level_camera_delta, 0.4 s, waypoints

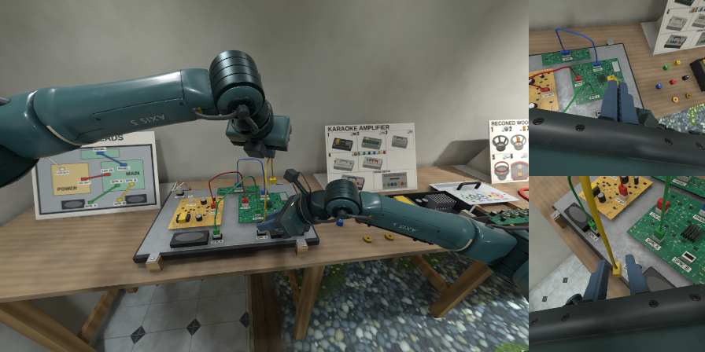R 2 342 339, -71 63 33, 45 4 89, 26. L 12 164 389, 22 71 67, 95 -1 -31, 2. Base. Camera 461, 0 51 86, 100 0 0

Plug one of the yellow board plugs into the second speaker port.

R500500500500500500474 L500500500500500500498 B500500500
